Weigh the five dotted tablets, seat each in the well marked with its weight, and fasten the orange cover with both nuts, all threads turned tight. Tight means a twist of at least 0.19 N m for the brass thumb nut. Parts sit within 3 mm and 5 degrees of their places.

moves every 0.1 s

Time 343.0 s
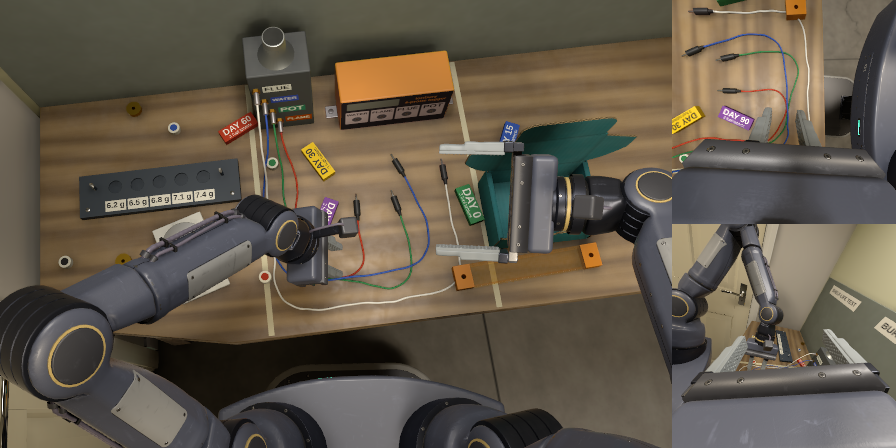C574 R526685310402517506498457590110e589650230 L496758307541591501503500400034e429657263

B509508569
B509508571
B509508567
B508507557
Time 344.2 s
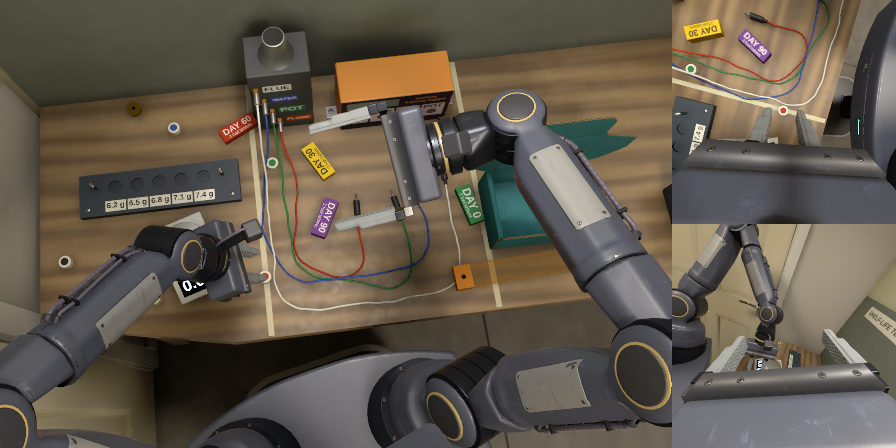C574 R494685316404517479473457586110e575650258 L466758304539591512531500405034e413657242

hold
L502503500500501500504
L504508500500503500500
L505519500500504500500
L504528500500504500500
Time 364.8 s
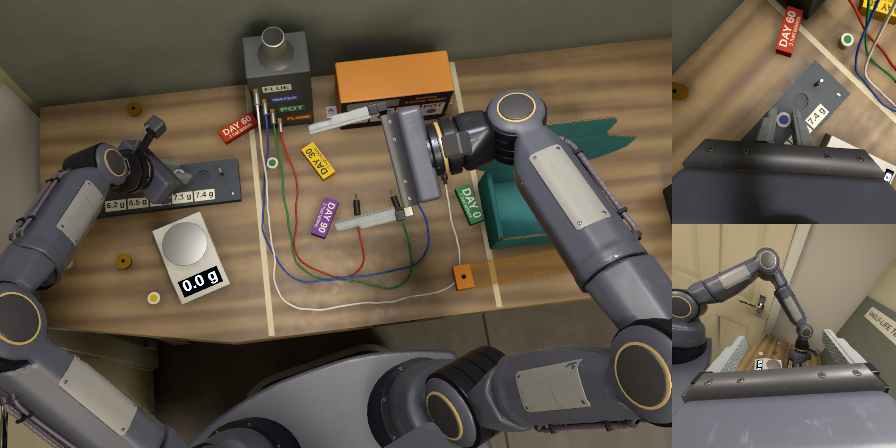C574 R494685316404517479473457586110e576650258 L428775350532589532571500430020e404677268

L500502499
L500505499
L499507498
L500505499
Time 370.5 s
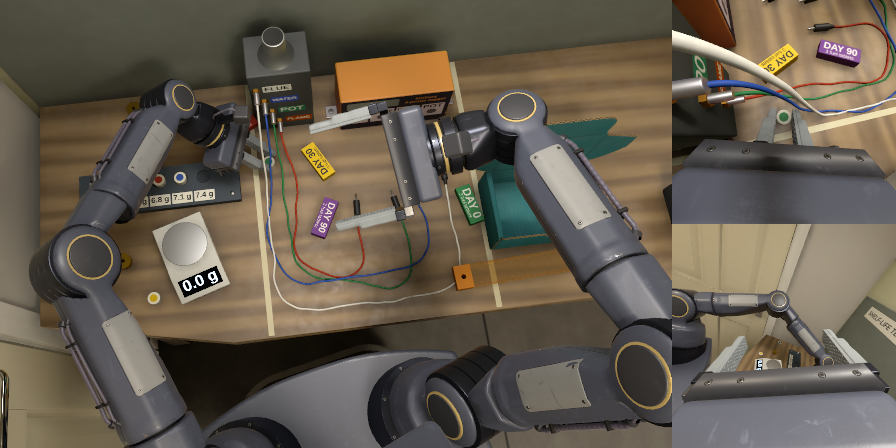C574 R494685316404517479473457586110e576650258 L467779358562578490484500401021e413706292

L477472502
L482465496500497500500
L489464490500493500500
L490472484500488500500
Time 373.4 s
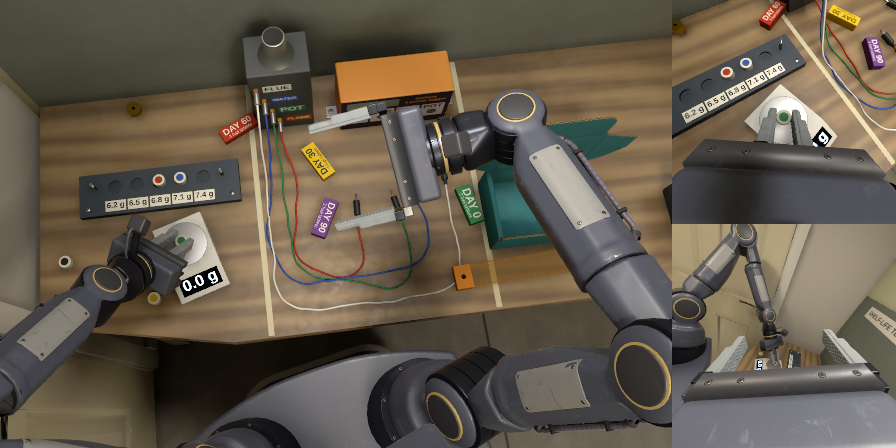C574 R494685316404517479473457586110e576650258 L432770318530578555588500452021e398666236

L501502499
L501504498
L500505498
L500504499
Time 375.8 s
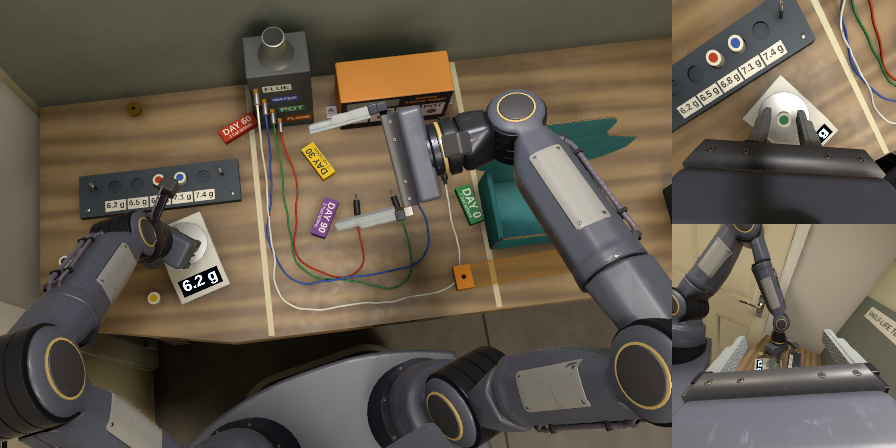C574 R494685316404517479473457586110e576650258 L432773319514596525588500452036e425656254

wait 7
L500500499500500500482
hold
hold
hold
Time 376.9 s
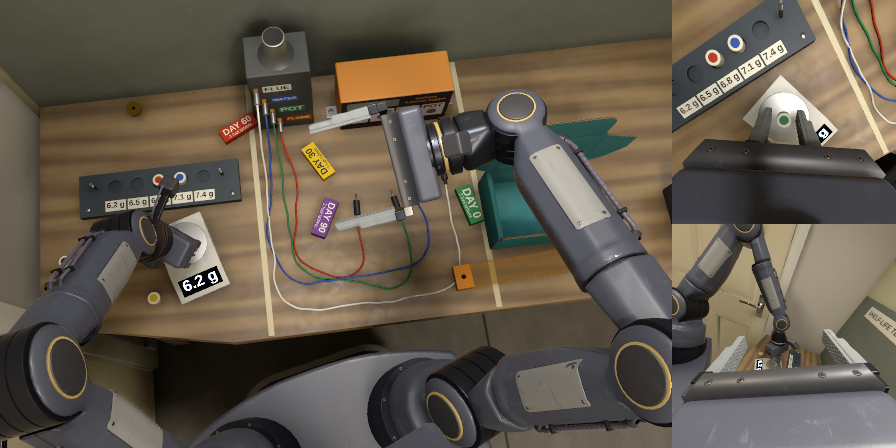C574 R494685316404517479473457586110e576650258 L432773319514596525588500452027e425656254

hold
hold
L501498499
L501493499
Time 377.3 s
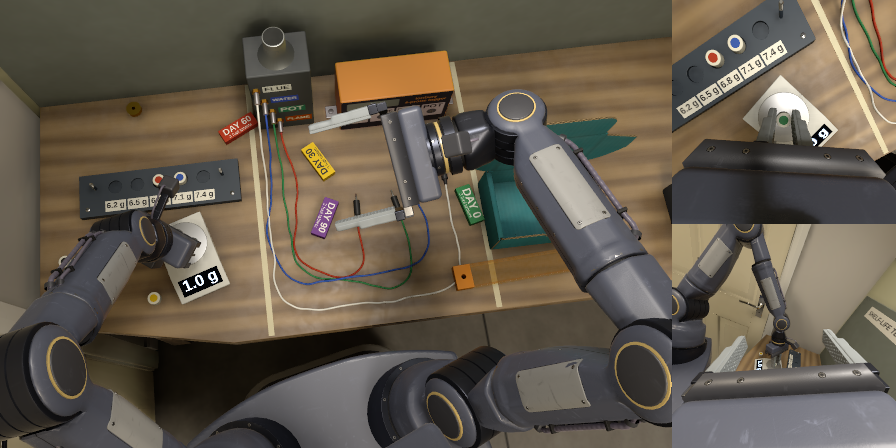C574 R494685316404517479473457586110e576650258 L433773319514596525588500452021e425656254

L499488500
L492485505500495500500
L484485512500490500500
L473488522500486500500e497504506
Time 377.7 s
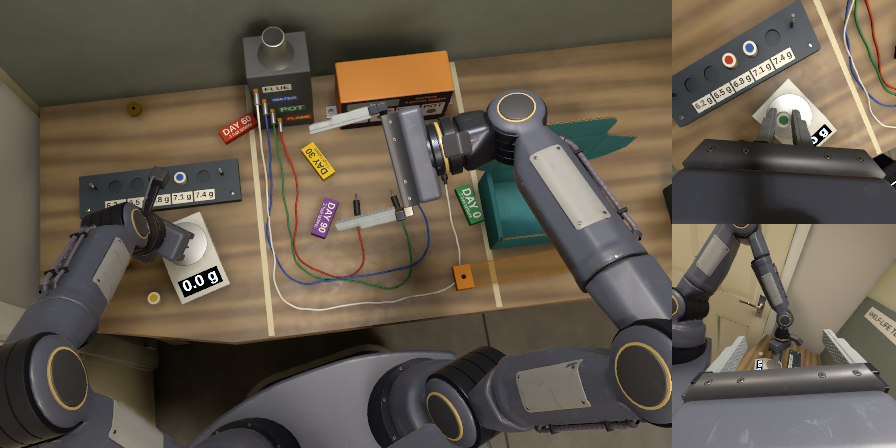C574 R494685316404517479473457586110e576650258 L430768321513596525590500456021e426655252

L464493529500484500500
L460497531500483500500
L459499532501481500500
L459501532501481500500
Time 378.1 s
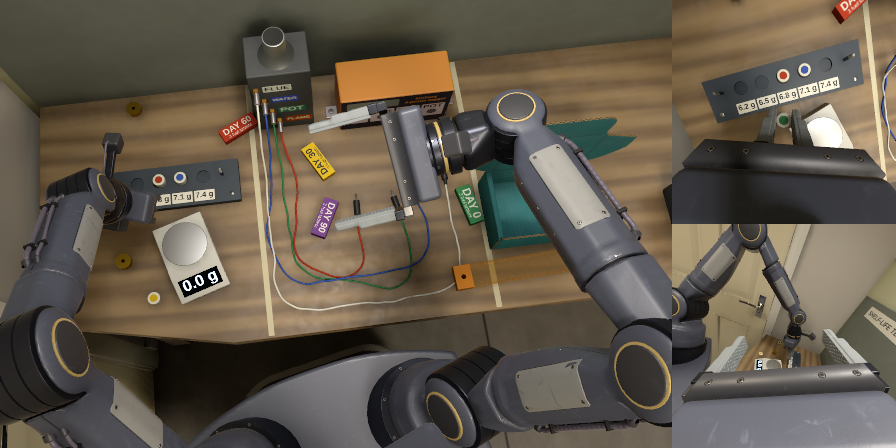C574 R494685316404517479473457587110e576650258 L413765335506596528598499482021e424659259

L460504531500482500500
L466511526500484501500
L475516519501487501500
L485518511501491501500
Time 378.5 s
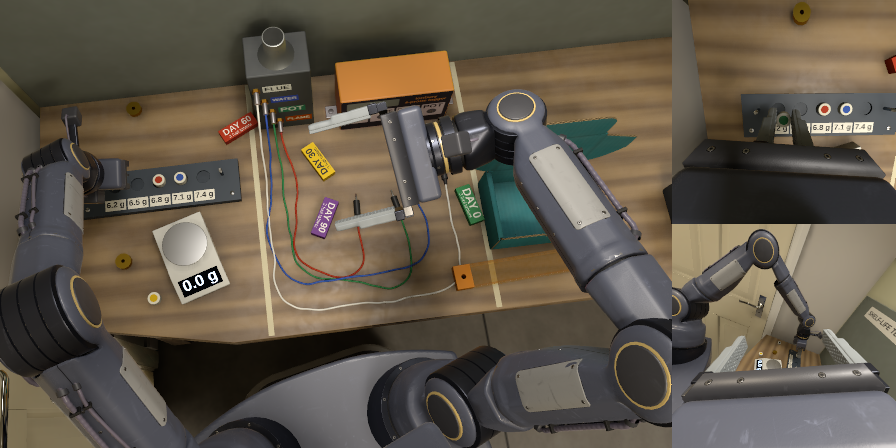C574 R494685316404517479473457587110e576650258 L398770346499596528600500506021e423667271

L494515504
L499511500500500500500
L500505499
hold
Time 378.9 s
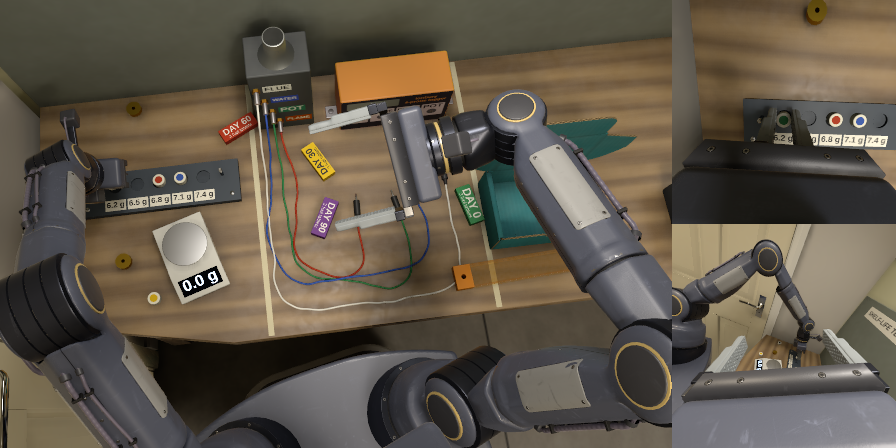C574 R494685316404517479473457586110e576650258 L397775347498596528600500509021e423670274

hold
hold
L501503499
L501506499
L501507499
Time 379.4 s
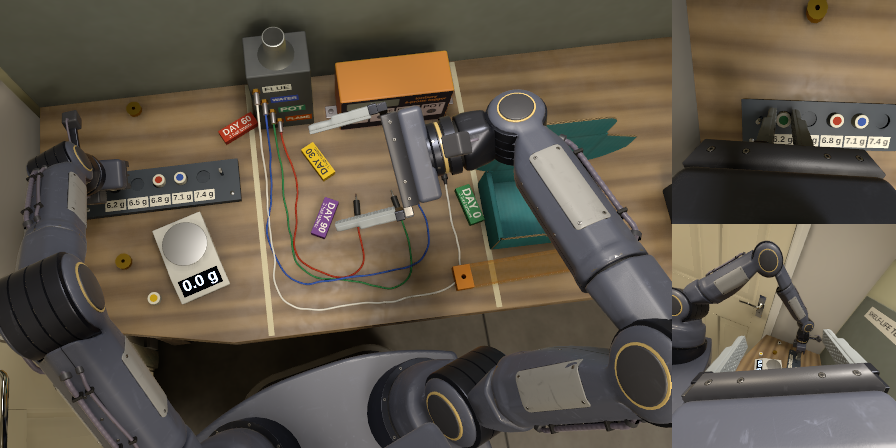C574 R494685316404517479473457586110e576650258 L397776347498596528600500508021e423671274

L501505499
hold
L500500499500500500508
L500500499
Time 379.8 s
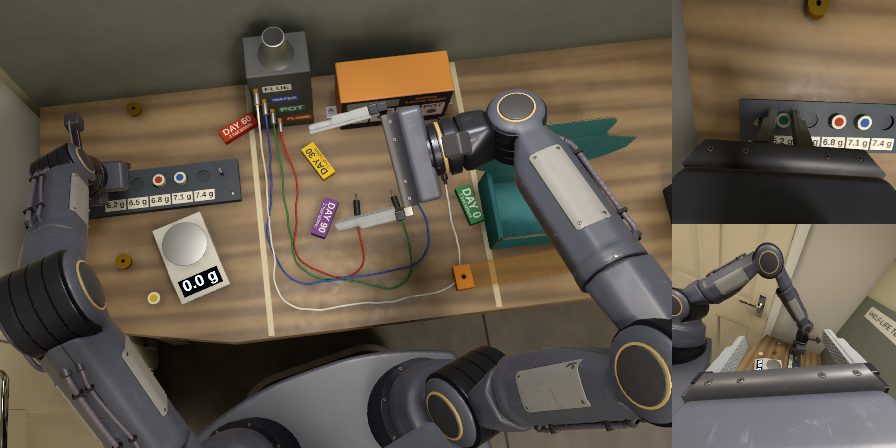C574 R494685316404517479473457586110e576650258 L397778347498596528600500508021e422672275

hold
hold
L499499499
L499493499
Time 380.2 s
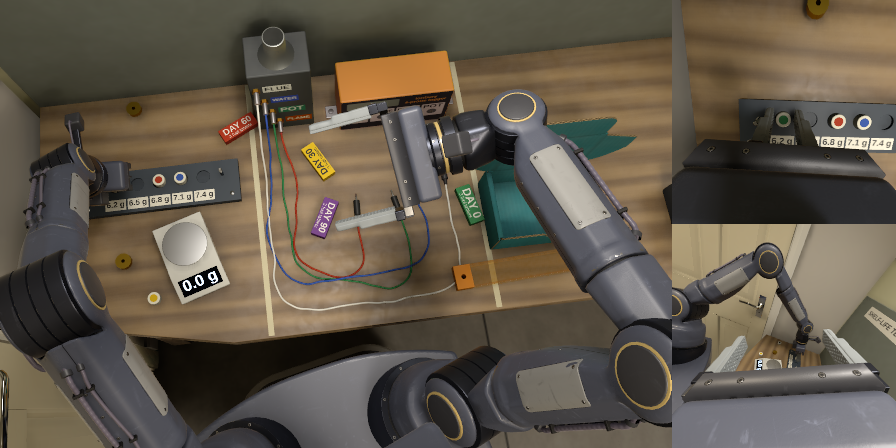C574 R494685316404517479473457586110e576650258 L397778347498596528600500508029e422672275

L499484498
L495473490501499500500
L489469479502497500509
L481475465503495501500
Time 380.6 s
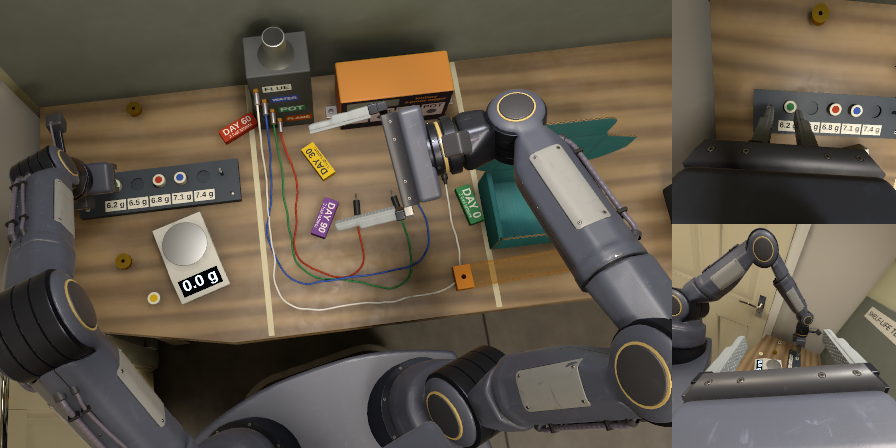C574 R494685316404517479473457586110e576650258 L395768343497596529599500510029e423666268

L476487455503495501500
L472497449504494501500
L472503451504494500500
L476514457504494500500
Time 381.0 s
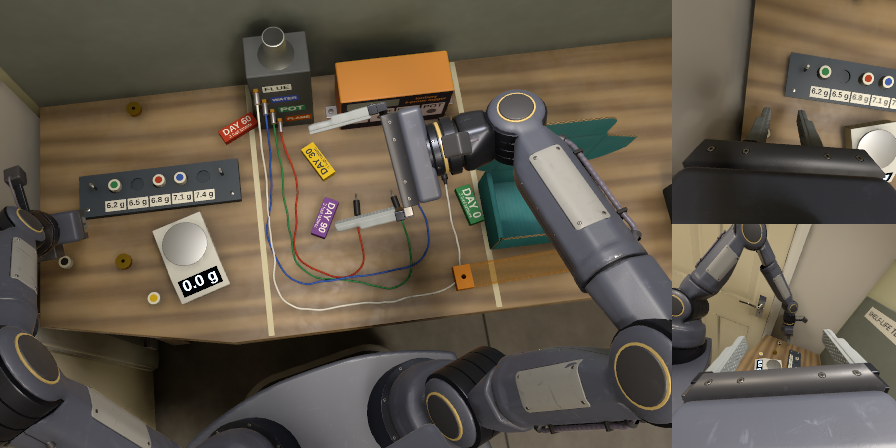C574 R494685315404517479473457586110e576650258 L383767321493593535598500520038e418659253

L481523465503494501500
L488524477502495501500
L494519488502497500500
L498512494
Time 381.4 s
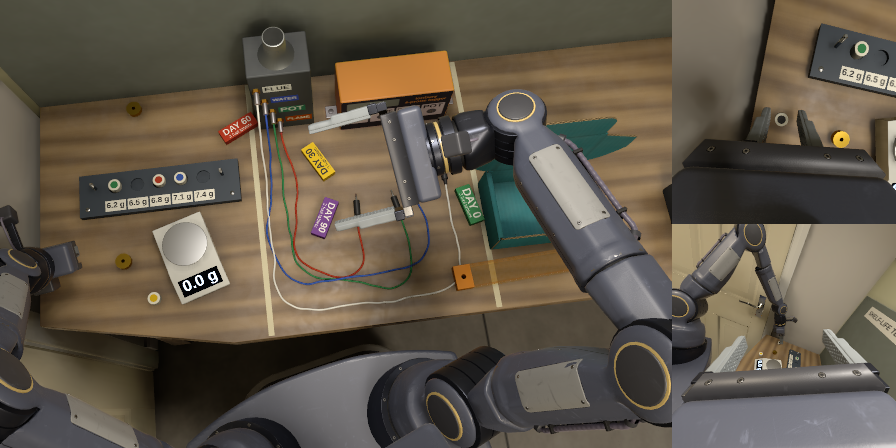C574 R494685316404517479473457586110e576650258 L378776312491592538597499526038e411660249

L499505497
L501501499
hold
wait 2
L500503498
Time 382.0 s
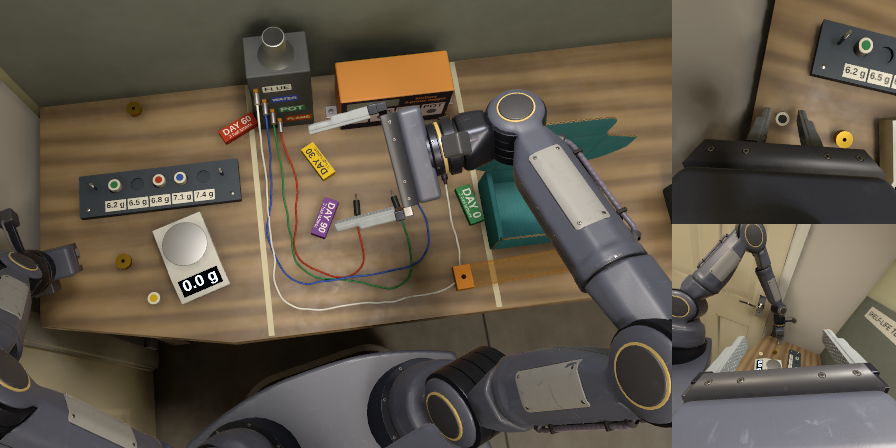C574 R494685316404517479473457586110e576650258 L378777312490592538597500526038e410661250

L500506498
L500507498
L500506499
L500504499
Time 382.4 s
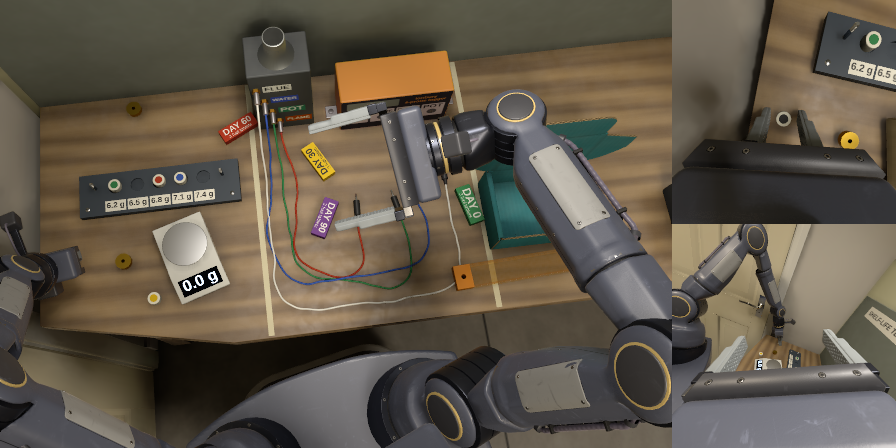C574 R494685316404517479473457586110e576650258 L378780312490592538597500526038e409663250

hold
hold
L501499500500500500480
hold
hold
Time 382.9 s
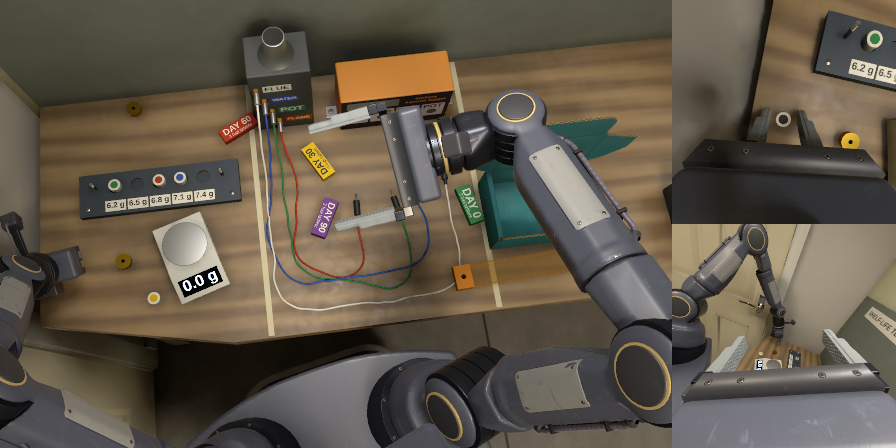C574 R494685316404517479473457586110e576650258 L378780312491592537597499526035e409663251

L500499499
hold
hold
L500498499
L500493499
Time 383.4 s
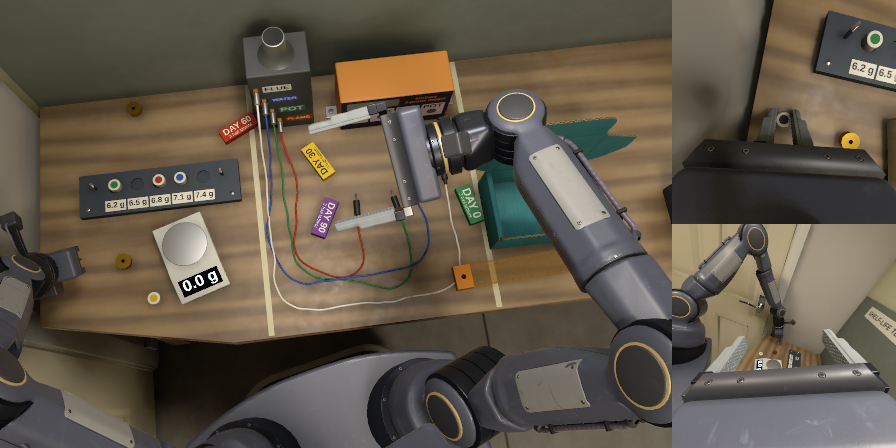C574 R494685316404517479473457586110e576650258 L378780312491592537597499526021e409663251

L501485499e506493492
L505473500e513487487
L510463500e520482483
L522462502500505501500
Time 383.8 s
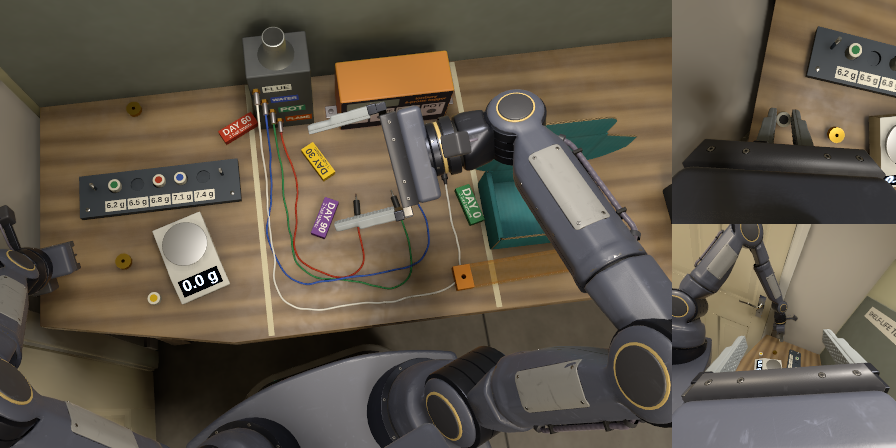C574 R494685316404517479473457586110e576650258 L380770312491592538597499526021e414658246

L535468504500511500500
L546480506500515500500
L553490506500516500500
L555497506500515500500
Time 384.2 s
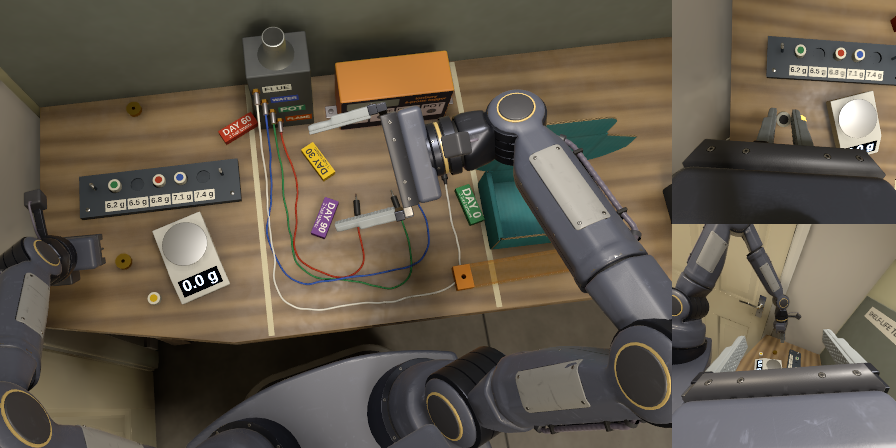C574 R494685315404517479473457586110e576650258 L397761314497592539600500507021e421653240

L556499507500516500500
L556502506500516500500
L553506506500515499500
L546513504500514499500
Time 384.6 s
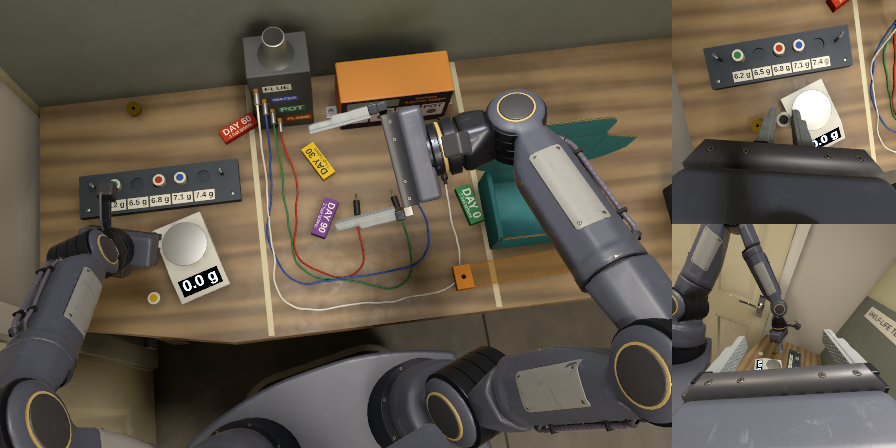C574 R494685316404517479473457586110e575650258 L420762318506592538599500485021e425652241

L538518503500514500500
L524517502501511500500
L512512501501506499500
L505507499500503499500
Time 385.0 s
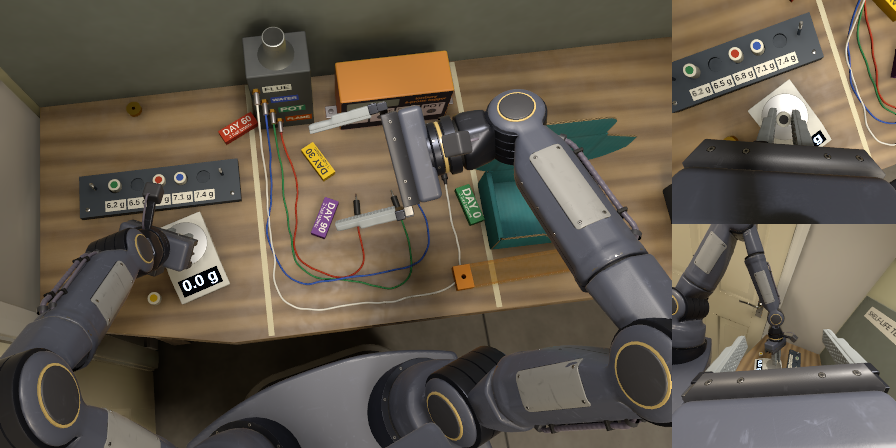C574 R494685316404517479473457586110e576650258 L432769319512592537595500470021e425654248

L502503499
L501501499500501500500
hold
hold
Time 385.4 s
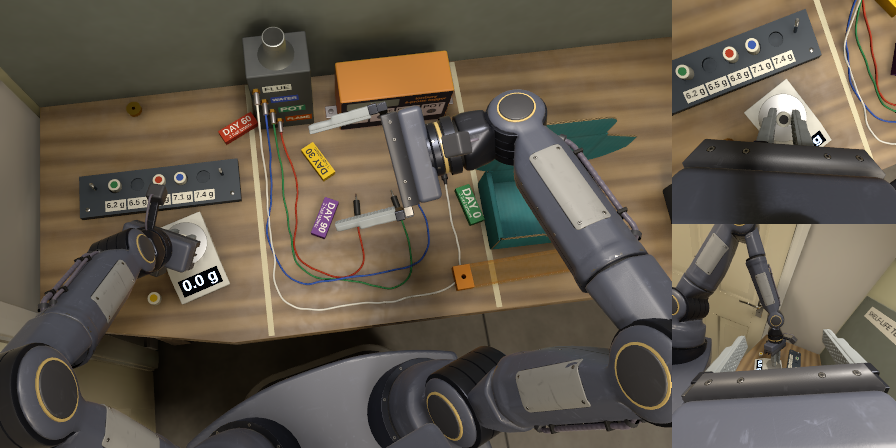C574 R494685316404517479473457586110e576650258 L432770319513592537595500468021e424654249

hold
L499502499
L499504499
L500505499
L500504499
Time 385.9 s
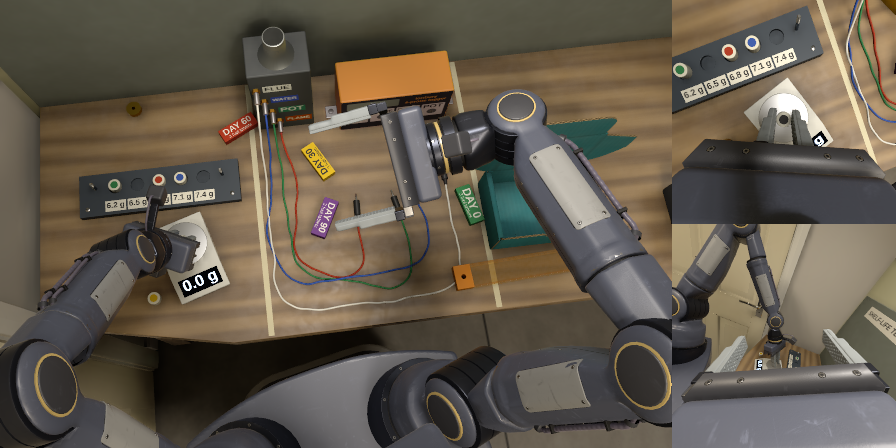C574 R494685316404517479473457586110e576650258 L432772319513592537595499468021e424655250

hold
L500501499500500500515
hold
hold
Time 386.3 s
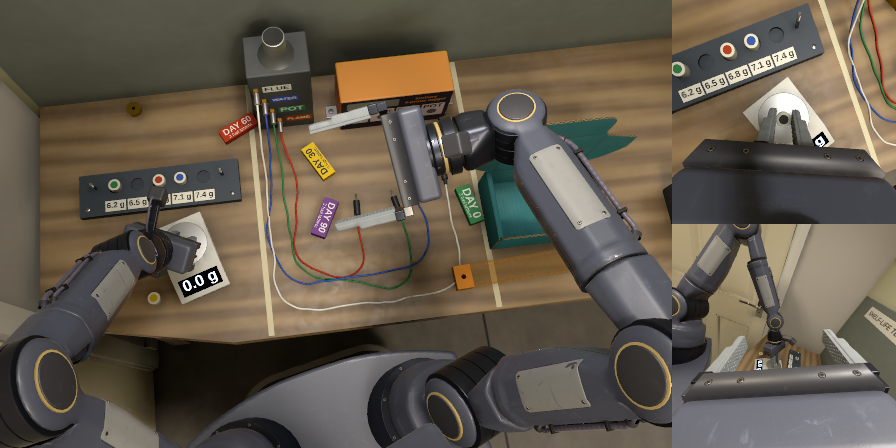C574 R494685316404517479473457586110e576650258 L432773319513592537595499468021e423655251

hold
hold
hold
hold
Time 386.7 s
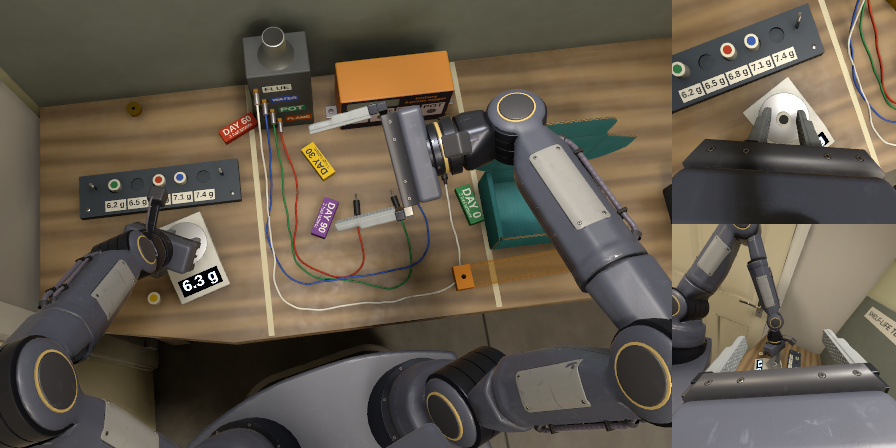C574 R494685316404517479473457586110e576650258 L432773319513592537595499468036e423655251

hold
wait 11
L500499499500500500482
hold
hold
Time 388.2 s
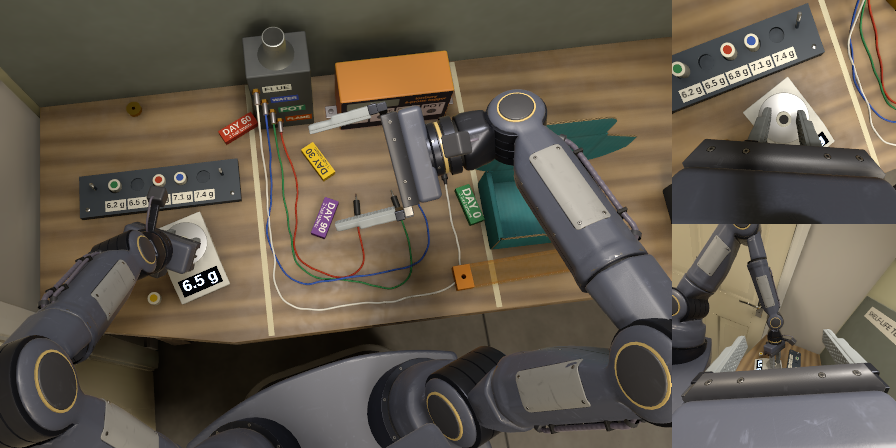C574 R494685316404517479473457586110e576650258 L432772319513592537595499468036e424655251

hold
hold
hold
L501497499
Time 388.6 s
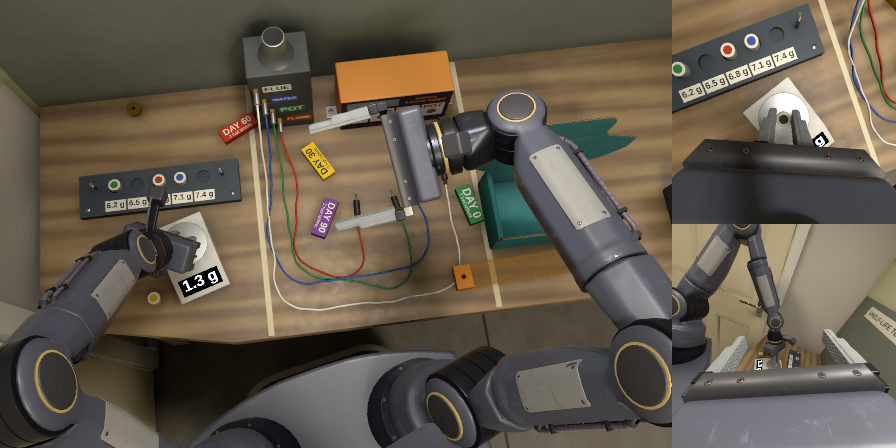C574 R494685316404517479473457586110e576650258 L432772319513592537595499468021e424655251

L501491499
L496485504501498500500
L487482515501494500500e501498496
L478485525500491500500
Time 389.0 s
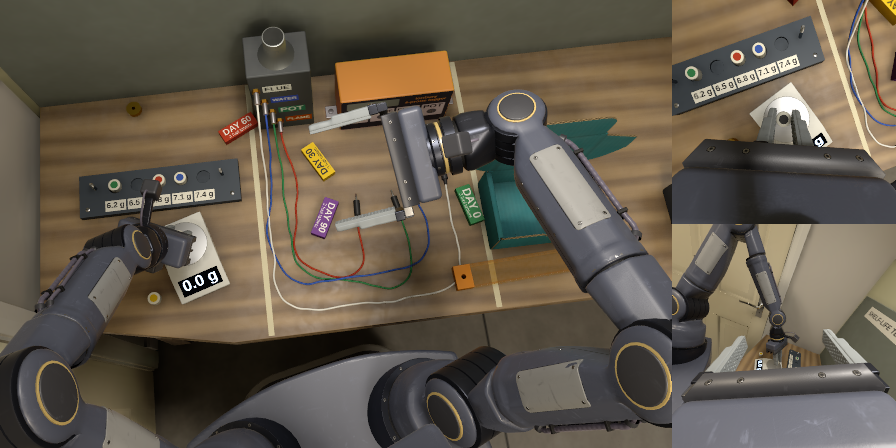C574 R494685315404517479473457586110e576650258 L430767322512592538596500472021e424654248

L470491535499489500500
L466497540500488500500
L464501541500487500500
L467506538500487500500
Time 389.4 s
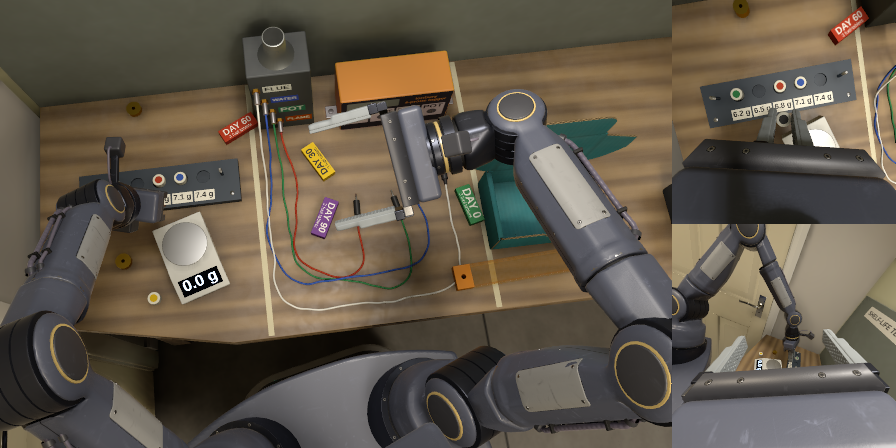C574 R494685316404517479473457587110e576650258 L416766338505592538599499488021e425659258

L472514532501489501500
L481520522501492501500
L490519511
L497514503
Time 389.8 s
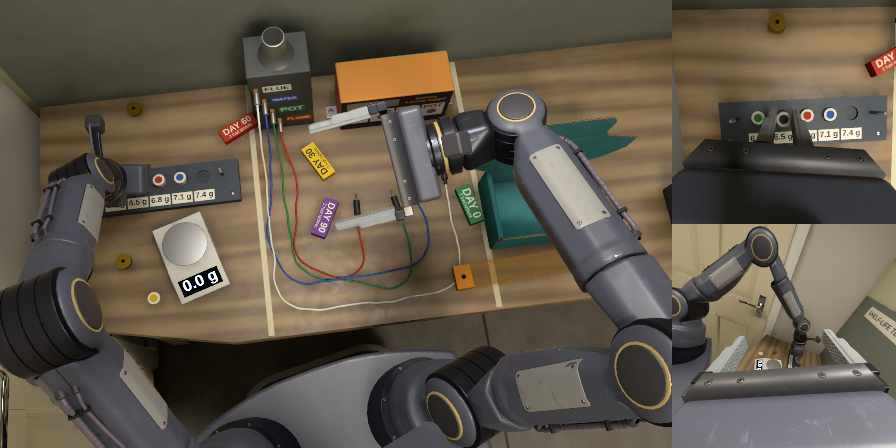C574 R494685316404517479473457587110e576650258 L407773348500592539600500500021e424666269

L500507499
L500503498
hold
hold
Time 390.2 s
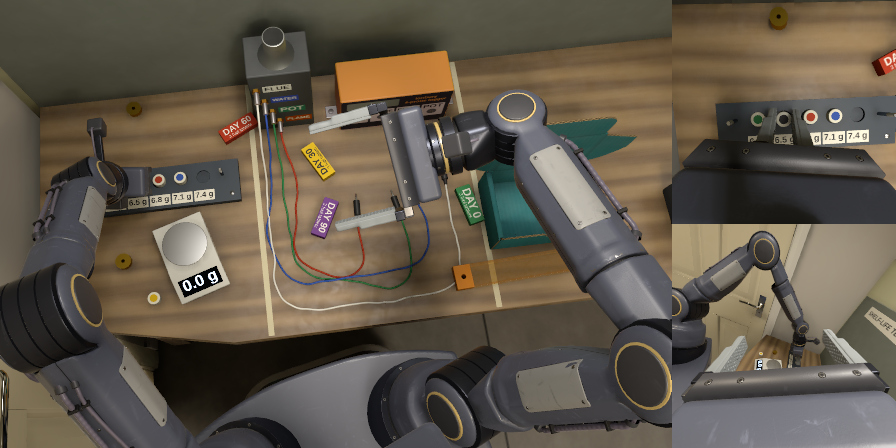C574 R494685316404517479473457586110e576650258 L407775348500592539600500500021e423667270

hold
L501502499
L501504499
L501506499
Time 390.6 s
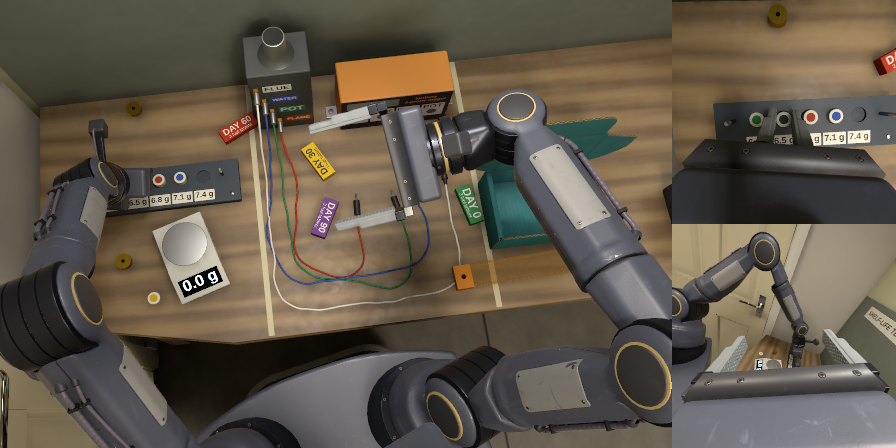C574 R494685316404517479473457586110e576650258 L407776348500592539600500500021e423668271

L500505500
L500503500
L500500499500500500508
hold
hold
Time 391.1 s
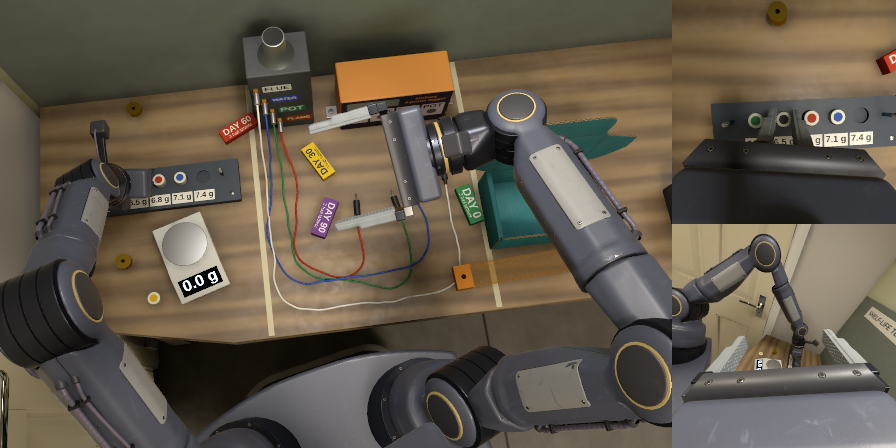C574 R494685316404517479473457586110e576650258 L407778348500592539600500500021e423668272

hold
hold
hold
L500499499
L500493499
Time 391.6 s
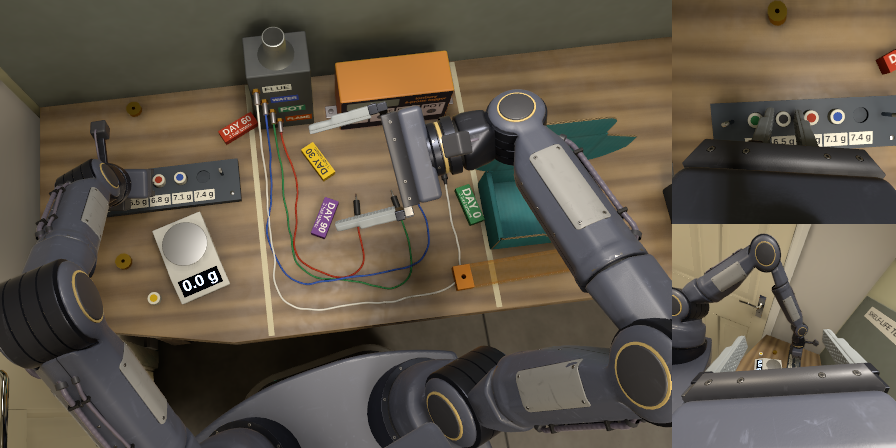C574 R494685316404517479473457586110e576650258 L407777348500592539600500500029e423668272

L500484498
L502473489500501500500e501485481
L505469476500502500509
L509475460500504500500
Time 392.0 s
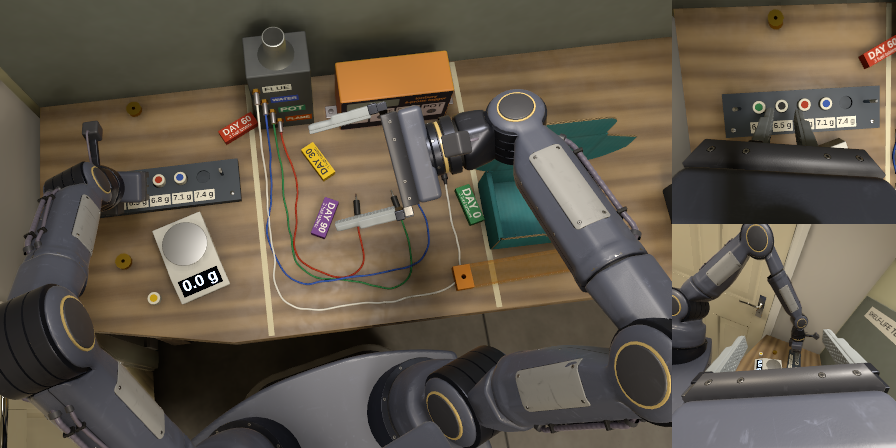C574 R494685316404517479473457586110e576650258 L409767342501592539600500498029e424662264

L512486448499505500500
L512494442498505500500
L513498442499505500500
L513502443499505500500
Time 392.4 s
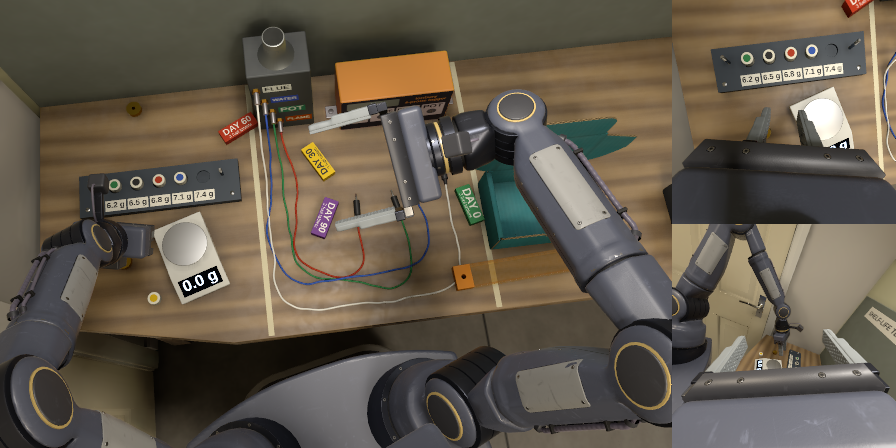C574 R494685315404517479473457586110e576650258 L414765318504592538600500491038e424653246

L512507444498505500500
L511516449498506500500
L509524458499506500500
L506524472499504500500
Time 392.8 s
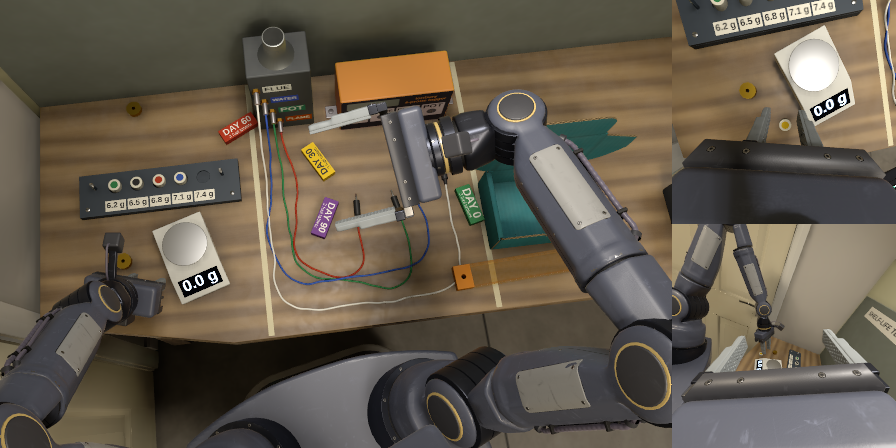C574 R494685315404517479473457586110e575650258 L419771300506593536599500484038e421651235

L504519485499503500500
L502512494
L501506497
hold
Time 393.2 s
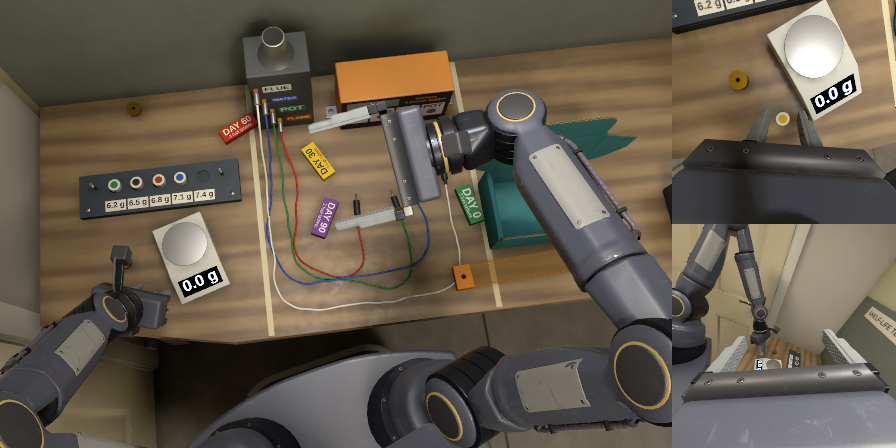C574 R494685316404517479473457586110e575650258 L420777296507593535598500481038e418653238

hold
hold
L499503499
L499507498
L499508498
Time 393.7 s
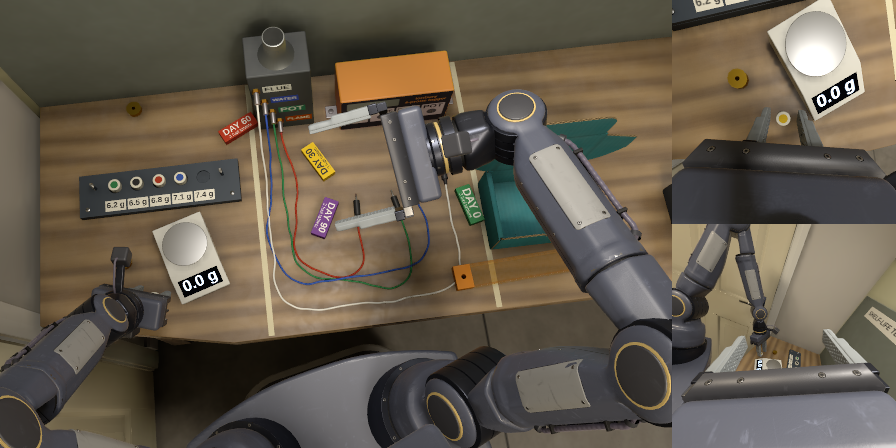C574 R494685316404517479473457586110e575650258 L419778296507593535598500481038e417654239

L500506498
L500503499
hold
hold
L501500499500500500480
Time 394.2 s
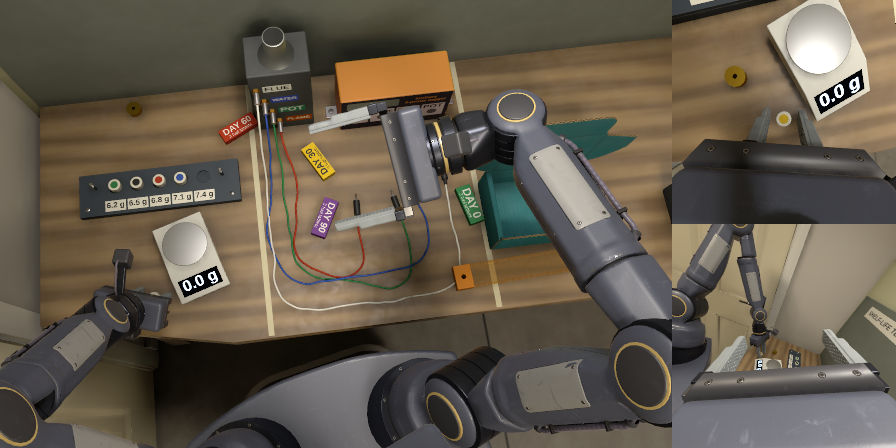C574 R494685316404517479473457586110e576650258 L419780296507593535598500481038e416655241

hold
hold
L500499499
hold
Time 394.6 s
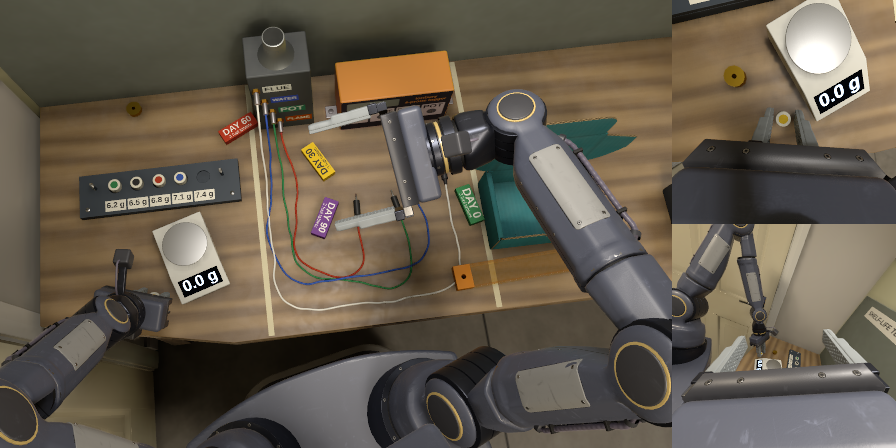C574 R494685316404517479473457586110e575650258 L419780296507593535598500481029e416655241

hold
L500498500
L500492500
L501483500
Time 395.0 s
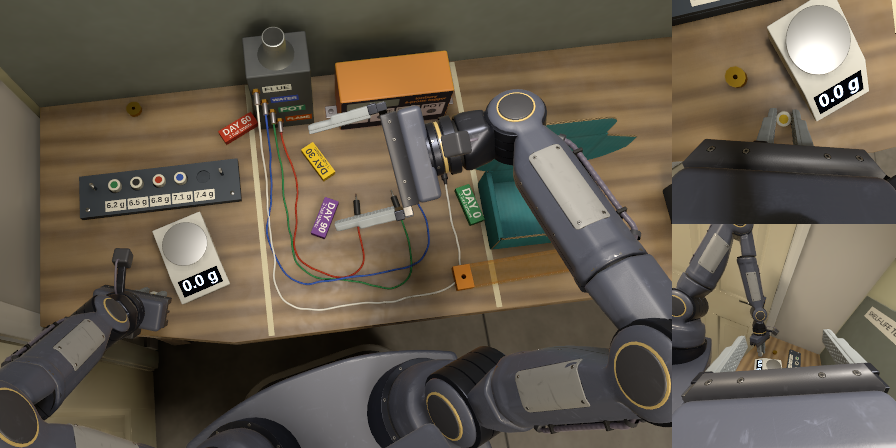C574 R494685316404517479473457586110e575650258 L419779296507593535598500481020e417654240

L503469503
L506460510e518487471
L515466525500503500500
L522477538500506500500
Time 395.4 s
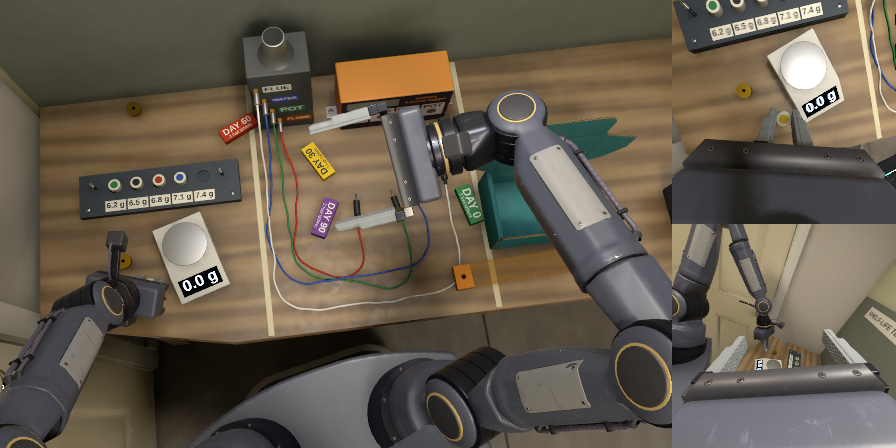C574 R494685315404517479473457586110e575650258 L421767299507593535598500481020e423650231

L526496543500508500500
L524509540500507500500
L517515528500505500500
L509514514501504500500
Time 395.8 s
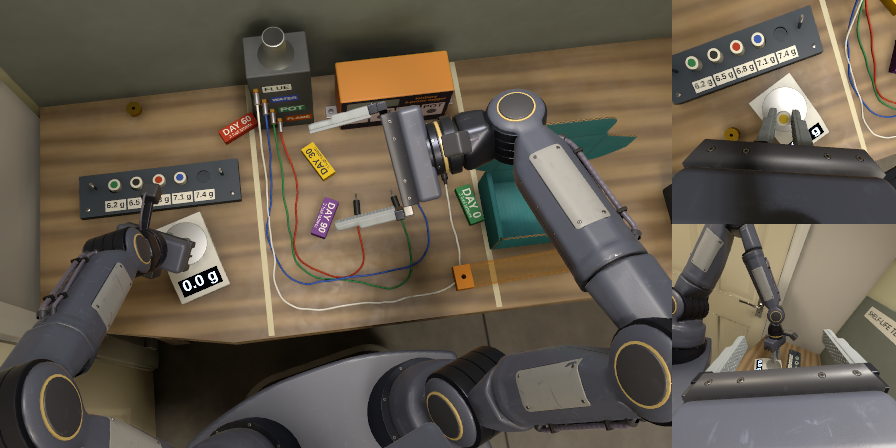C574 R494685316404517479473458587110e575650258 L431767317511594533595500470020e427653247

L503510505
L501505501
L500501500
hold
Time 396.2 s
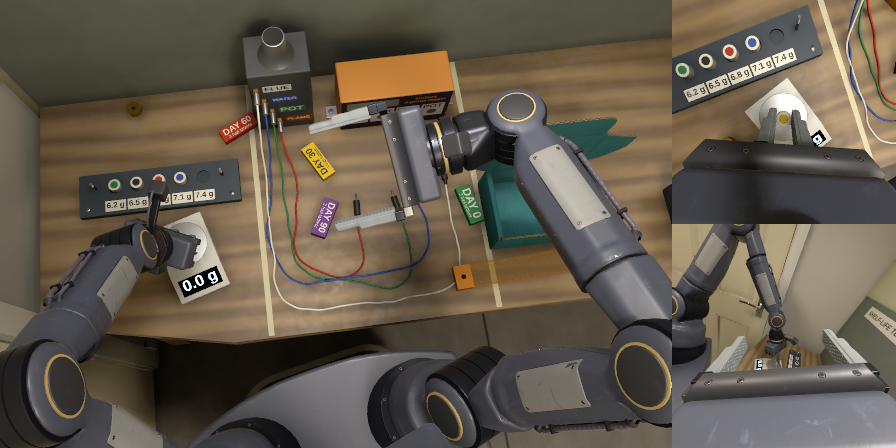C574 R494685316404517479473457586110e576650258 L432770319511593534595500468020e426654250

hold
L500502499
L500505498
L500506498
L500504499
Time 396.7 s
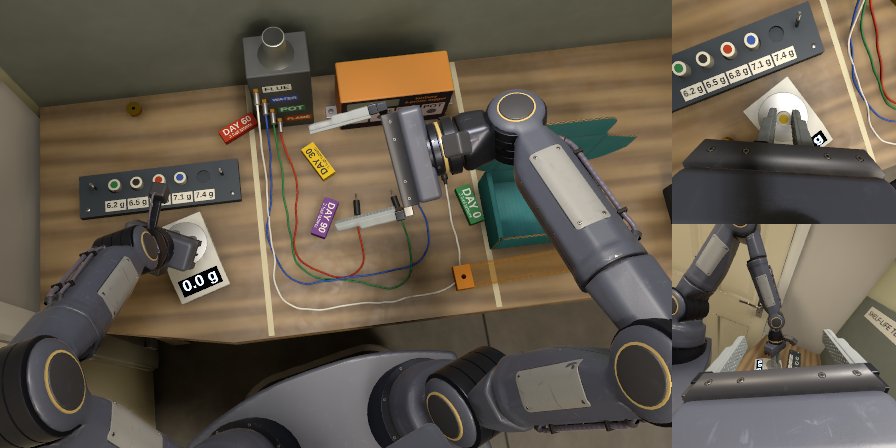C574 R494685316404517479473457586110e576650258 L432772319511593534595500468020e426655251

L500502499
L500501499500500500515
hold
L500499499
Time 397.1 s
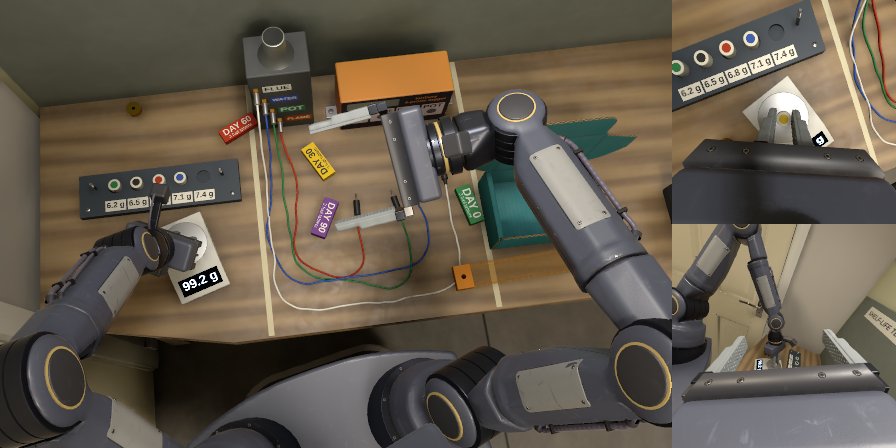C574 R494685316404517479473457586110e576650258 L432773319511593534595500468020e425655252

hold
hold
hold
hold
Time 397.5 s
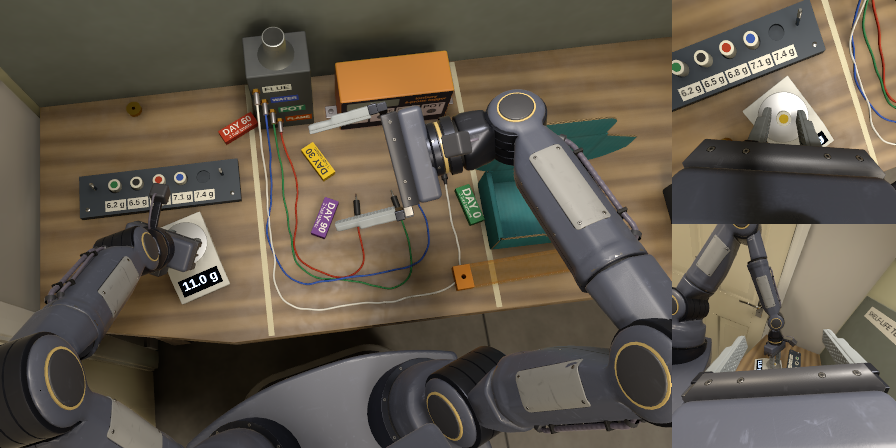C574 R494685316404517479473457586110e576650258 L432772319511593534595500468035e425655252

hold
hold
hold
hold
